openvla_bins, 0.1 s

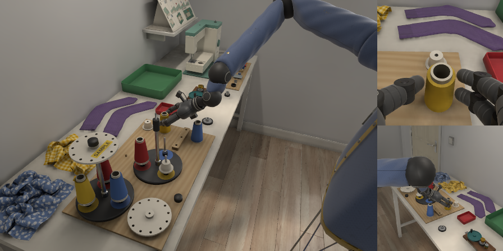R -101 -31 1187, -73 30 61, 41 -52 75, 45, tips 0 -35 177, 15 33 178, -15 33 179. Base. Camera 1503, 4 -81 -58

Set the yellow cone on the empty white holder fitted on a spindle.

128 128 128 128 128 128 59 128 128 128 128 129 128 128 128 128 128 128 128
